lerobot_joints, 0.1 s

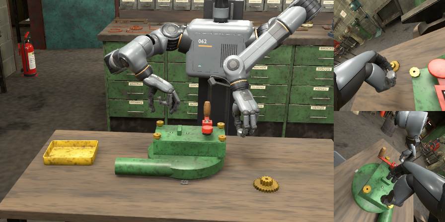R joints 57 52 -30 92 104 -93 -49, 579 -151 204, 0 -1 -100, -13 99 -1, 50, tips 17 13 123, 27 80 125, 6 80 124, -13 40 67. L joints 122 53 -126 116 76 -63 123, 594 131 155, -1 -1 -100, -81 -58 2, 21, tips 18 -29 123, 25 -69 125, 6 -65 124, -14 -43 56. Torso joints 581. Base. Camera 1935 141 763, -91 -18 -38, -20 98 0
{"right_j1.pos": 56.9, "right_j2.pos": 51.7, "right_j3.pos": -30.5, "right_j4.pos": 91.9, "right_j5.pos": 103.9, "right_j6.pos": -92.6, "right_j7.pos": -49.3, "right_grip.pos": 52, "right_thumb_x.pos": 17.0, "right_thumb_y.pos": 13.3, "right_thumb_z.pos": 123.4, "right_index_x.pos": 26.6, "right_index_y.pos": 80.1, "right_index_z.pos": 124.8, "right_middle_x.pos": 5.6, "right_middle_y.pos": 79.7, "right_middle_z.pos": 124.3, "right_ring_x.pos": -13.1, "right_ring_y.pos": 40.4, "right_ring_z.pos": 66.5, "left_j1.pos": 122.3, "left_j2.pos": 52.6, "left_j3.pos": -126.2, "left_j4.pos": 116.4, "left_j5.pos": 75.6, "left_j6.pos": -63.4, "left_j7.pos": 123.1, "left_grip.pos": 22, "left_thumb_x.pos": 17.6, "left_thumb_y.pos": -29.0, "left_thumb_z.pos": 122.8, "left_index_x.pos": 25.5, "left_index_y.pos": -68.7, "left_index_z.pos": 124.8, "left_middle_x.pos": 5.6, "left_middle_y.pos": -65.2, "left_middle_z.pos": 123.8, "left_ring_x.pos": -13.6, "left_ring_y.pos": -43.2, "left_ring_z.pos": 56.2, "t1.pos": 580.8, "forward.pos": 0.0, "left.pos": 0.0, "turn_left.pos": 0.0}

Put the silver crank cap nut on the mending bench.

{"right_j1.pos": 58.6, "right_j2.pos": 48.4, "right_j3.pos": -32.6, "right_j4.pos": 93.7, "right_j5.pos": 101.9, "right_j6.pos": -90.2, "right_j7.pos": -45.1, "right_grip.pos": 53, "right_thumb_x.pos": 17.1, "right_thumb_y.pos": 13.1, "right_thumb_z.pos": 123.4, "right_index_x.pos": 26.7, "right_index_y.pos": 80.3, "right_index_z.pos": 124.8, "right_middle_x.pos": 5.6, "right_middle_y.pos": 79.9, "right_middle_z.pos": 124.4, "right_ring_x.pos": -13.2, "right_ring_y.pos": 39.7, "right_ring_z.pos": 66.7, "left_j1.pos": 111.8, "left_j2.pos": 67.8, "left_j3.pos": -125.2, "left_j4.pos": 119.6, "left_j5.pos": 56.2, "left_j6.pos": -50.5, "left_j7.pos": 102.7, "left_grip.pos": 7, "left_thumb_x.pos": 22.3, "left_thumb_y.pos": -62.9, "left_thumb_z.pos": 107.8, "left_index_x.pos": 23.5, "left_index_y.pos": -48.7, "left_index_z.pos": 117.8, "left_middle_x.pos": 5.6, "left_middle_y.pos": -51.2, "left_middle_z.pos": 117.9, "left_ring_x.pos": -13.5, "left_ring_y.pos": -43.3, "left_ring_z.pos": 56.3, "t1.pos": 580.5, "forward.pos": -0.1, "left.pos": 0.0, "turn_left.pos": 0.0}
